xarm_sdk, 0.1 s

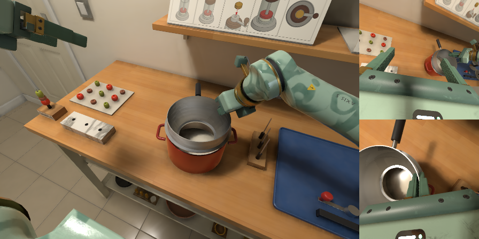R 531 62 1031, 33 38 -87, 74 -67 -2, 4. L 372 403 1245, 77 -22 -60, -11 -97 21, 110. Base. Camera 134 32 1392, 63 27 -73, 40 -92 0
right.set_servo_cartesian([531.5, 61.7, 1031.2, -179.0, -29.9, 47.1])
right.set_gripper_position(28)
left.set_servo_cartesian([371.5, 403.2, 1244.8, 161.1, -50.4, 8.2])
left.set_gripper_position(850)
base.move(0.0, 0.0, 0.0)

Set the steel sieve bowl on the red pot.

right.set_servo_cartesian([531.0, 61.4, 1018.7, -178.4, -30.0, 46.8])
right.set_gripper_position(0)
left.set_servo_cartesian([371.1, 402.9, 1244.9, 161.1, -50.5, 8.2])
